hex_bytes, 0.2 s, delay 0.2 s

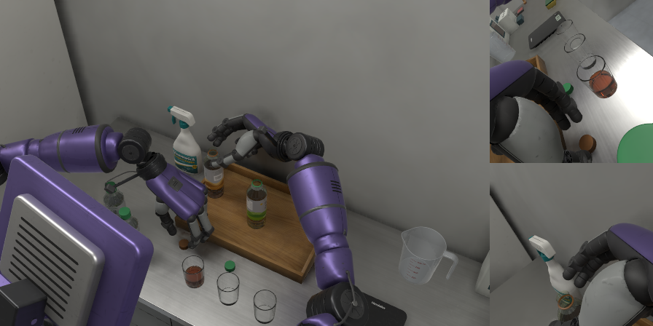R -96 1275 1298, -82 57 -1, -1 0 100, 81, tips 26 28 217, 41 135 219, 11 135 219, -18 70 116, -38 68 105. L -200 1430 1080, 0 100 0, -89 0 46, 54, tips 26 -42 217, 41 -121 220, 11 -122 219, -17 -71 116, -38 -68 104. Camera 1491, 0 72 70, 100 0 0

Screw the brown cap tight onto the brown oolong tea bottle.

72A7FC8C380080080084B800800800800800800800800800800800800800800800803810899800800800B9A8027E47F9800811800800800800800800800800800800
